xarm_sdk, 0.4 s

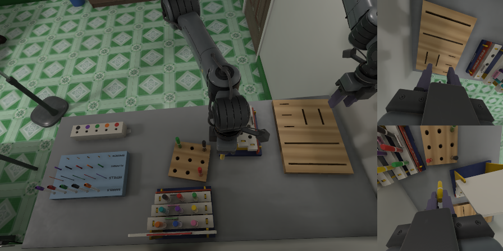R 395 -148 258, 0 -1 -100, -99 12 0, 15. L 260 250 253, 0 0 -100, 0 -100 0, 39. Base. Camera 617 -210 838, -47 -7 -88, 3 99 -10
right.set_servo_cartesian([394.6, -148.3, 257.6, -180.0, -0.3, -96.9])
right.set_gripper_position(136)
left.set_servo_cartesian([259.7, 249.9, 252.8, 180.0, 0.1, -0.1])
left.set_gripper_position(353)
base.move(0.0, 0.0, 0.0)

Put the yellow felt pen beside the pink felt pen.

right.set_servo_cartesian([345.1, -74.3, 270.9, -180.0, 0.3, -93.1])
right.set_gripper_position(0)
left.set_servo_cartesian([259.7, 249.8, 252.8, 179.9, 0.1, -0.1])
base.move(0.0, -0.2, 0.0)
